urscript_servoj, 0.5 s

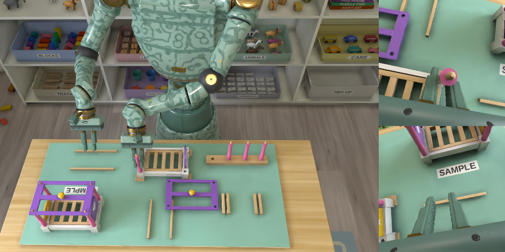R joints 15 30 -15 108 50 -87 -140, 509 -280 150, 57 9 -82, 14 -99 -1, 23. L joints 58 -13 -85 55 45 -89 -68, 528 -93 106, 55 8 -83, 14 -99 0, 13. Torso joints 382. Base. Camera 1188 224 1273, -59 -11 -80, -15 99 -2
servoj([0.2550, 0.5322, -0.2625, 1.8922, 0.8811, -1.5182, -2.4411]) # right
rq_move(203) # right
servoj([1.0202, -0.2209, -1.4916, 0.9566, 0.7853, -1.5504, -1.1933]) # left
rq_move(225) # left
set_torso([0.382])
set_base([0.000, 0.000, 0.0000])

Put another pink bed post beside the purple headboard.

servoj([0.2545, 0.5318, -0.2628, 1.8918, 0.8803, -1.5173, -2.4415]) # right
servoj([1.0148, -0.2092, -1.4853, 0.9983, 0.7918, -1.5884, -1.1725]) # left
rq_move(179) # left
set_base([0.000, 0.000, 0.0002])
